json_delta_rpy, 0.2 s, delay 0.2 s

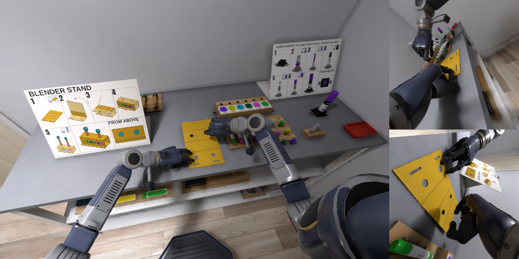R 556 -192 60, 68 0 -74, 1 100 0, 11, tips 17 27 105, 18 62 105, 6 45 62, -10 43 56, -22 42 51. L 436 -10 -5, 13 -25 -96, -19 94 -27, 0, tips 27 -76 98, 21 -109 123, 5 -40 64, -13 -113 120, -21 -38 54. Base. Head -11 51. Camera 106 -15 647, 62 -12 -78, -18 -98 0

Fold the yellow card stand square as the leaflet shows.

{"right": {"position": {"x": -7.1, "y": 0.5, "z": 5.8}, "rotation": {"roll": -0.1, "pitch": -5.6, "yaw": 0.0}, "grip": 0.05, "thumb": {"thumb_x": -0.2, "thumb_y": -0.7, "thumb_z": 2.5}, "index": {"index_x": -0.9, "index_y": 3.8, "index_z": 2.9}, "middle": {"middle_x": 0.0, "middle_y": -2.0, "middle_z": 12.1}, "ring": {"ring_x": 0.1, "ring_y": -3.3, "ring_z": 10.2}, "little": {"little_x": 0.5, "little_y": -2.6, "little_z": 8.7}}, "left": {"position": {"x": -0.2, "y": 0.5, "z": 0.0}}}
